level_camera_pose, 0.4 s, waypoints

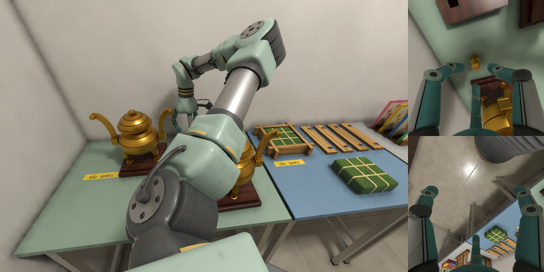R 419 231 0, 0 100 0, -28 0 96, 142, tips 0 -82 147, 71 41 147, -71 41 147. L -73 403 582, -3 100 -5, 38 -4 -92, 50, tips 0 33 147, 28 -16 147, -28 -16 147. Base. Head 74 37. Camera 519, 0 60 80, 100 0 0
R605558250500600500472500596142t500500500i500500500m500500500 L482601396497600495538496408050t500500500i500500500m500500500 B500500500 E500500

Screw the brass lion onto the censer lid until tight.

L479625395496600494531496405049
